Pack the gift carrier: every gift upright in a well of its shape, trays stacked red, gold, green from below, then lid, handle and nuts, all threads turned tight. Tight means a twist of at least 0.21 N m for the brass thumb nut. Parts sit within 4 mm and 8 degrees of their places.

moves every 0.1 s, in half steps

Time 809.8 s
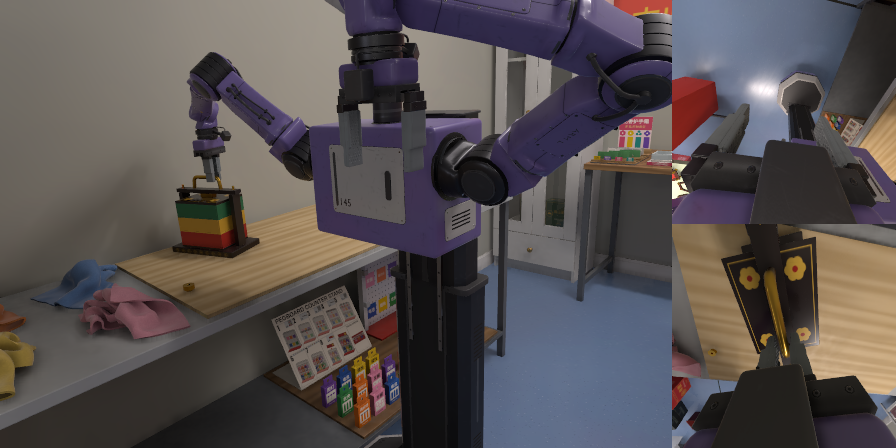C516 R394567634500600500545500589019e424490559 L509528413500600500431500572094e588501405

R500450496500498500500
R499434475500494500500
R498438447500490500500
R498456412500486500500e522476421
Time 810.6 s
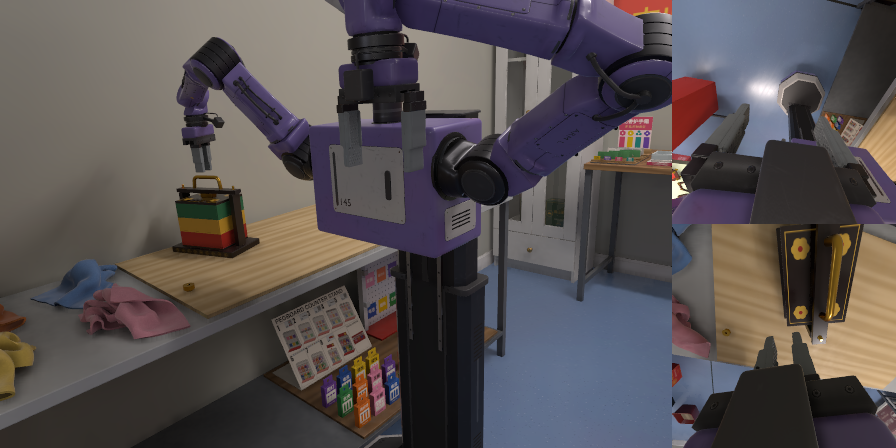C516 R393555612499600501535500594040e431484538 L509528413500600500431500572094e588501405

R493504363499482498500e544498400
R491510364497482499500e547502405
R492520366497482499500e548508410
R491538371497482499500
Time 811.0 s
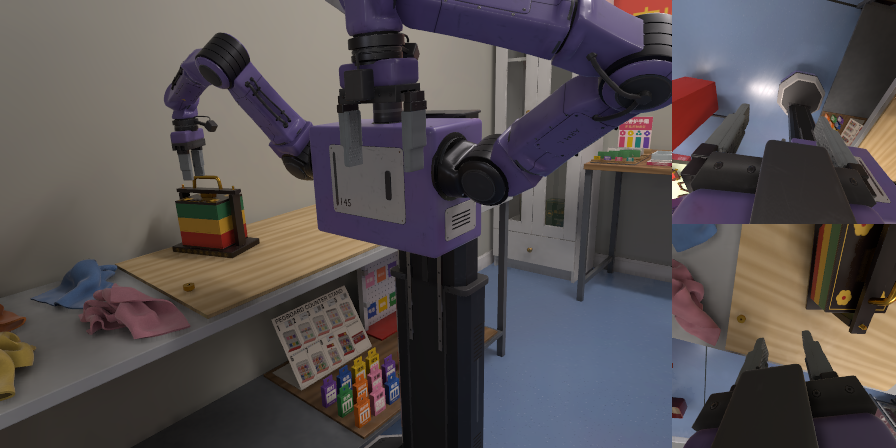C516 R392556589500600501525499597050e439484522 L509528413500600500431500572094e588501405

R494556379499482498500
R493580394499484498500
R494596407497484499500e510532447
R496610420498484501500e496536455
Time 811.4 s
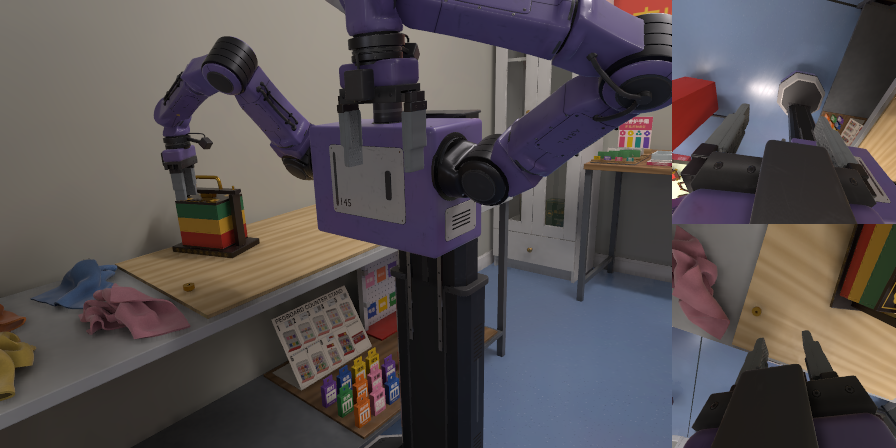C516 R391568571500600501516499599050e443488510 L509528413500600500431500572094e588501405

R497616431498482501500e487538463
R496620437500482500500e482538471
R498620440500482500500e478540476
R498618443500484500500e475542478
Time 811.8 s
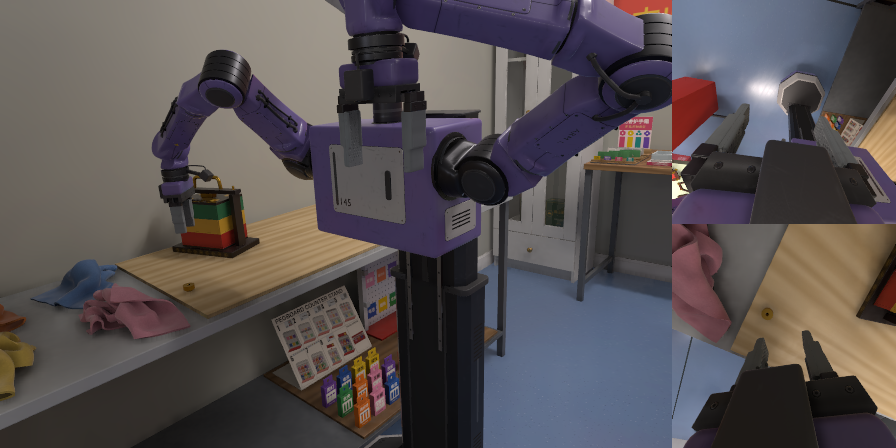C516 R390587560500600501505499600050e441494505 L509528413500600500431500572094e588501405

R498610447498484501500e474540481
R498594454498486501500e477536486
R499574463498490501500e482530490
R500546477
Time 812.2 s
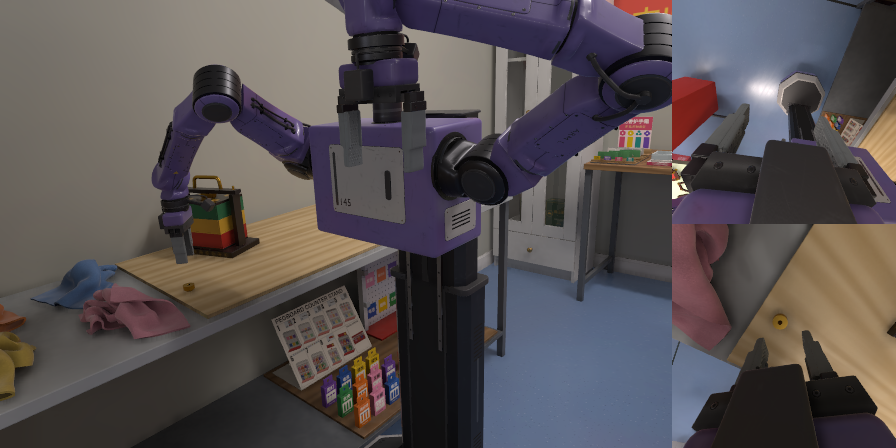C516 R390604552500600500497500600050e437501502 L509528413500600500431500572094e588501405

hold
hold
hold
R500500500500498500500
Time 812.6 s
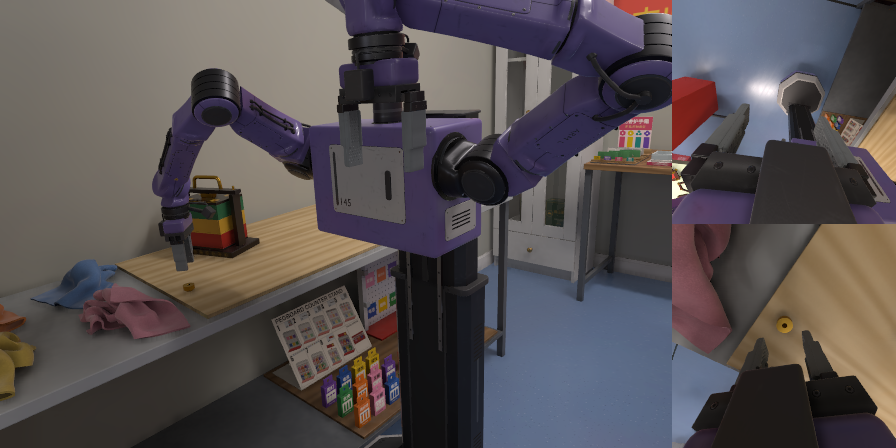C516 R390607550500600500496500600050e436502501 L509528413500600500431500572094e588501405

hold
hold
hold
R498514501
R498530504
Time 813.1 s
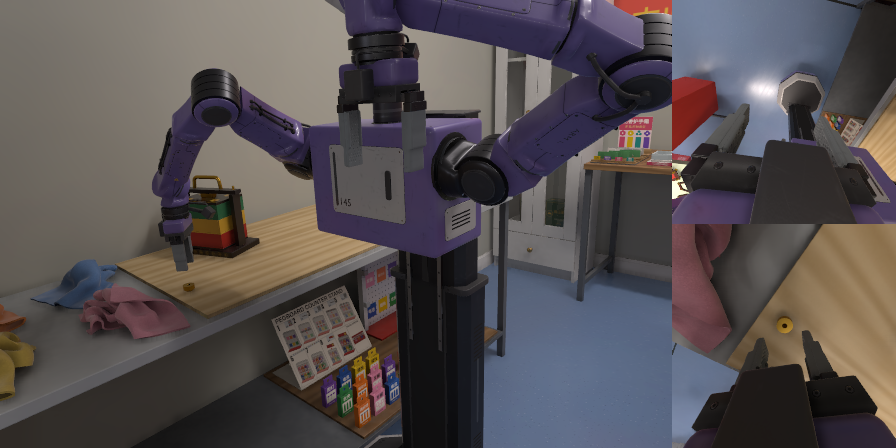C516 R390607550500600500496500600050e436502501 L509528413500600500431500572094e588501405

R498548504500502500500
R499558503
R500560500e472532503
R500556500e473534502
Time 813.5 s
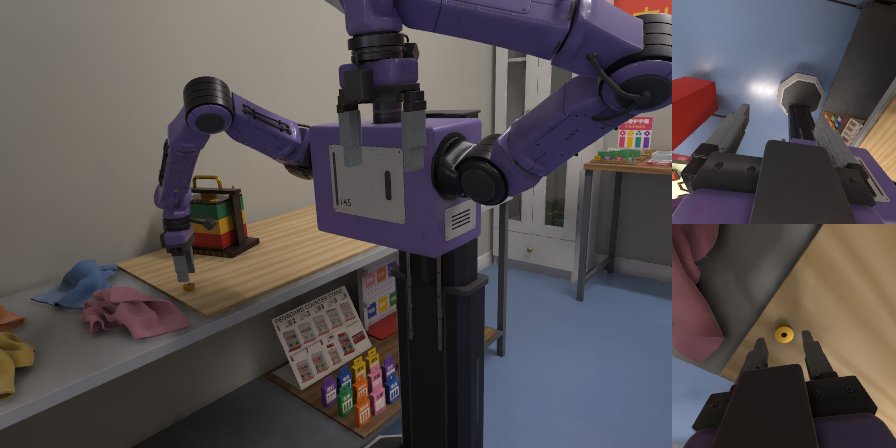C516 R389616551500600500496500600050e431506503 L509528413500600500431500572094e588501405

R500546500
R500538500
R500524500
hold
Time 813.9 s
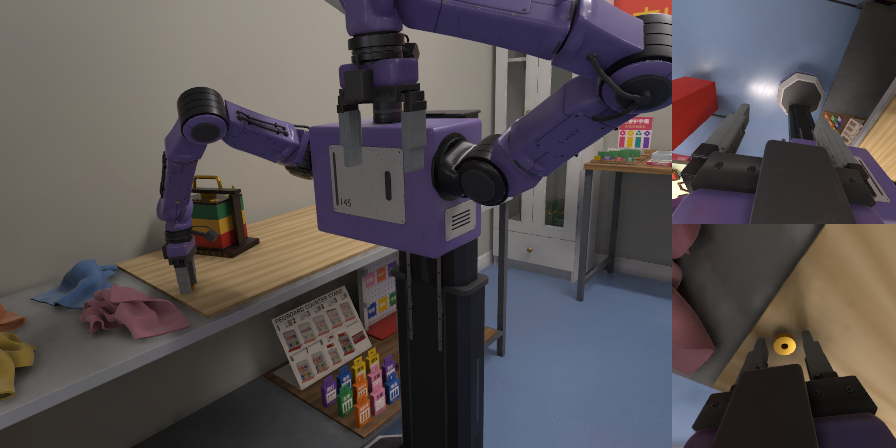C516 R389623551500600500496500600050e428510503 L509528413500600500431500572094e588501405

hold
hold
R502500499500500500460
R500500500500500500460
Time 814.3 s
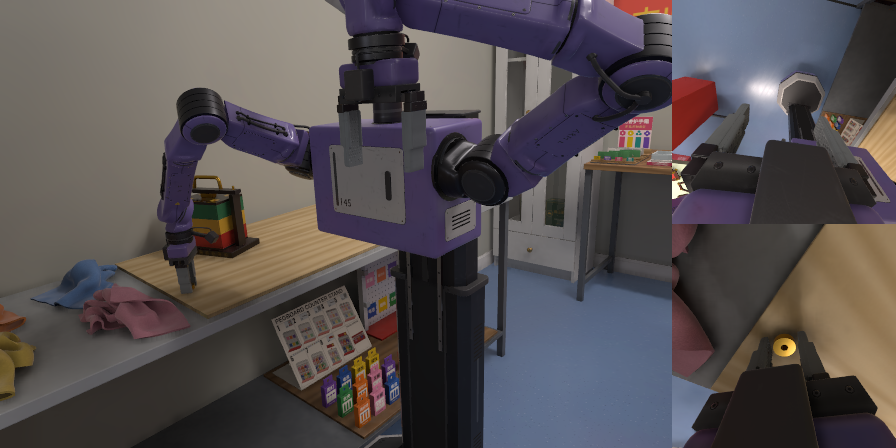C516 R389623551500600500496500600027e428510503 L509528413500600500431500572094e588501405

R500500500500500500461
hold
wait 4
R501476502500498500500
R501450506
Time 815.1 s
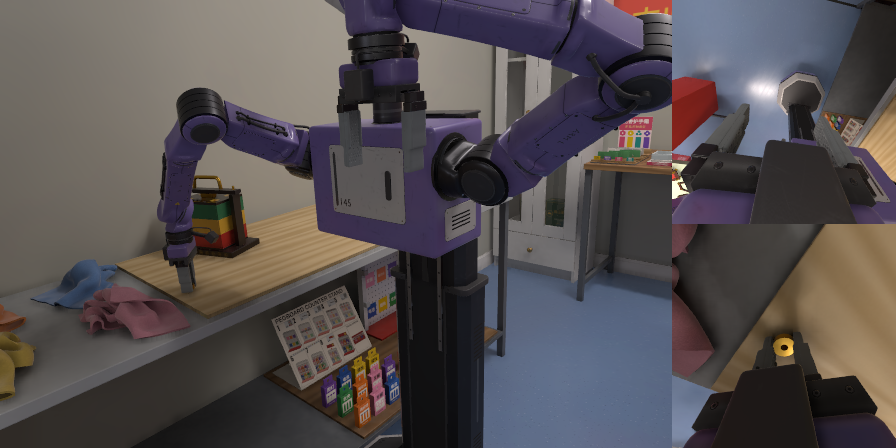C516 R389623551500600500496500600027e428510503 L509528413500600500431500572094e588501405

R506426529500492500500e522462505
R514418557500486500500e516460514
R521418583500480500500e502462527
R525422597500478500500e495462538
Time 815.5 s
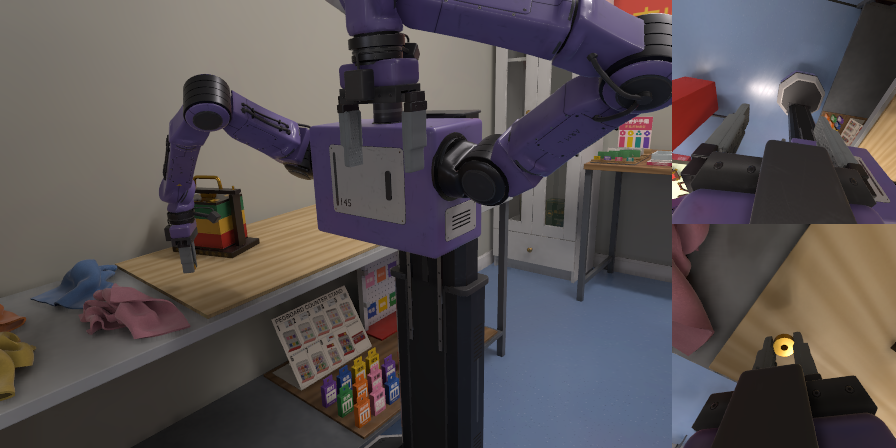C516 R391610558499600500490500599027e431503505 L509528413500600500431500572094e588501405

R527424605500478500500e490466544
R527426608502478499500
R527426608502478499500
R528428610502478499500
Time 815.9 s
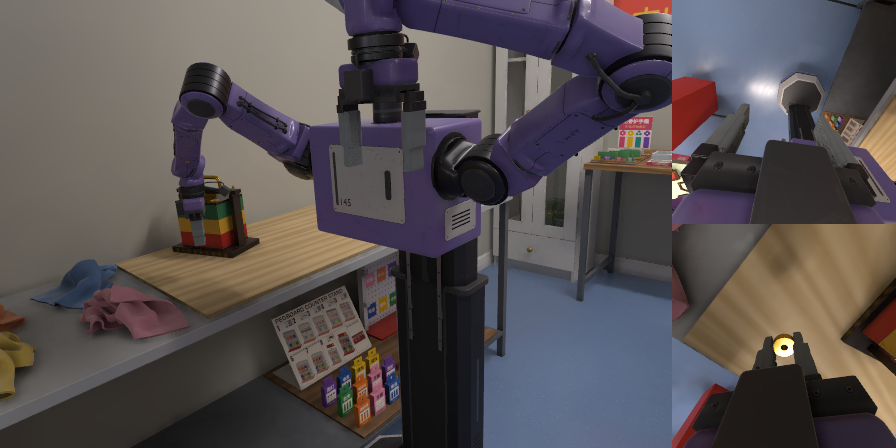C516 R395597575499600500477500597027e429497513 L509528413500600500431500572094e588501405

R528428610502478499500e485474559
R528428610502478499500e486478561
R528426610502476499500e487480562
R527426608500476500500e488478568
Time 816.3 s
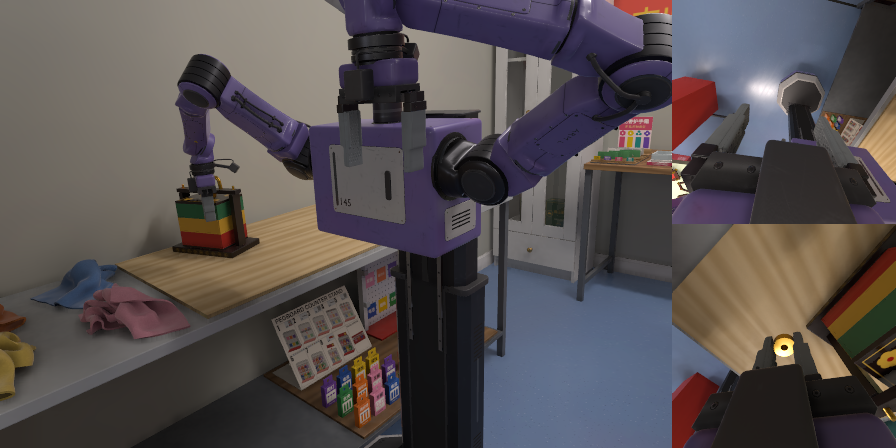C516 R399585593500600500465500594027e427493523 L509528413500600500431500572094e588501405

R527426608500478500500e490478572
R527428608500478500500e492480575
R526430606502478499500
R526434599502480499500
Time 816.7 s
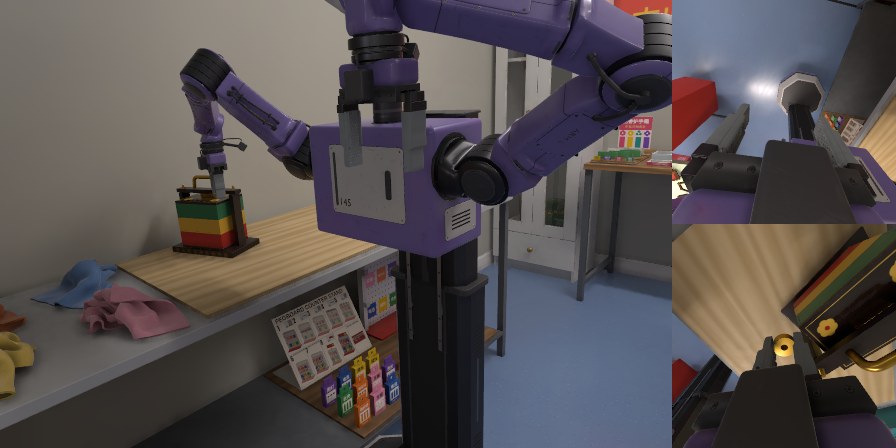C516 R404573611500600499453501588027e425489536 L509528413500600500431500572094e588501405

R521444583502482499500
R518456567502486499500
R511472540
R505486520
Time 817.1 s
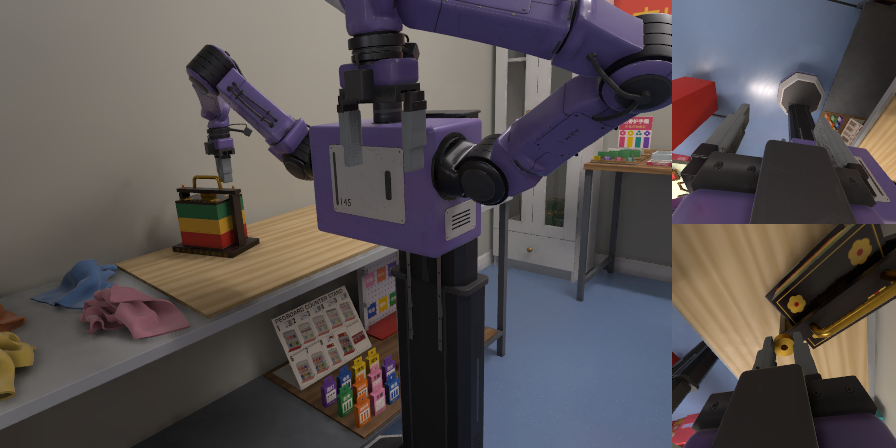C516 R407565623500600500445500583027e426487545 L509528413500600500431500572094e588501405

hold
hold
hold
hold
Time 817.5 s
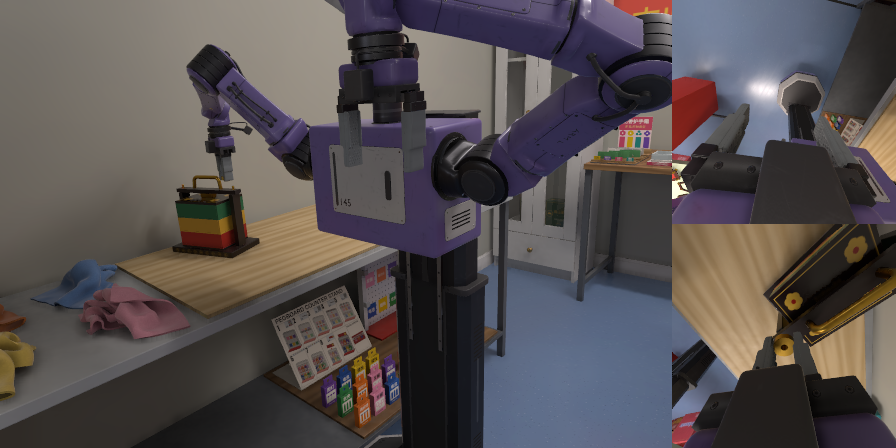C516 R407565624500600500445500583027e426487546 L509528413500600500431500572094e588501405

R511502507
R522506512e496502509
R523512514e495504510
R519514512e494506509
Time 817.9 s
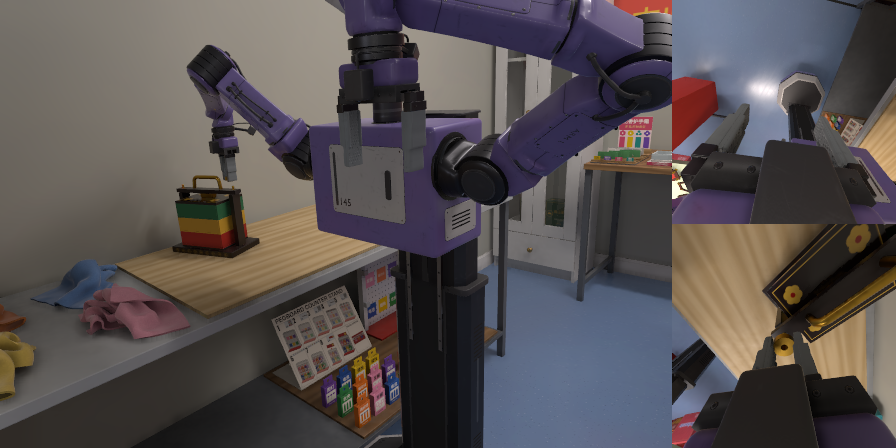C516 R410566626500600500445500583027e426487547 L509528413500600500431500572094e588501405

R510516505
R504514502
R500514500
R500516500
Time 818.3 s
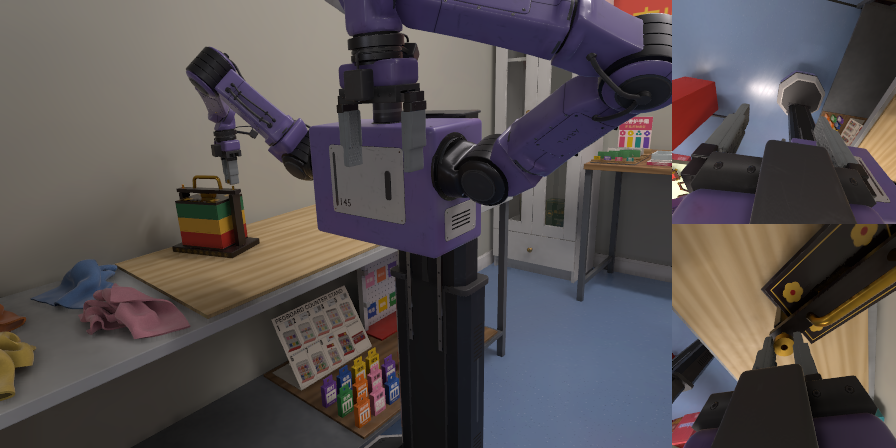C516 R410568626500600500445500583027e425488548 L509528413500600500431500572094e588501405

R500518500
R500518500
R502512499
hold
